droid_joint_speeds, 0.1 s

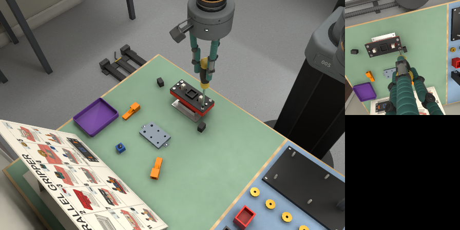R joints -16 73 20 103 -18 67 74, 397 -245 237, 0 1 -100, -50 87 0, 31. Torso joints 754. Base. Camera 840 80 809, -40 -41 -82, -69 73 -3

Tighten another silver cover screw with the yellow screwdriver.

[-0.04, 0.10, 0.06, -0.06, 0.05, 0.01, 0.79, 0.83, 0.000, 0.000, 0.000, 0.00]
